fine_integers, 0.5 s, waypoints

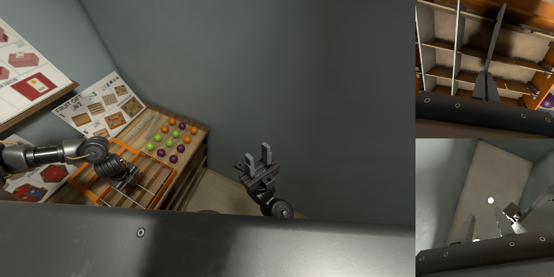R 286 -110 481, 18 30 94, -56 82 -15, 40. L 301 373 95, 0 0 -100, 91 -42 0, 2. Base. Camera 121 4 783, 56 3 -83, 5 -100 0
28577,-10968,48148,-2411,2629,5692,4028,30084,37282,9475,26423,16976,-95,205,0,0,0

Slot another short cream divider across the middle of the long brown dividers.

28588,-10904,48155,-2414,2630,5692,4028,30076,37330,6038,26419,16979,-84,0,-3,3,0
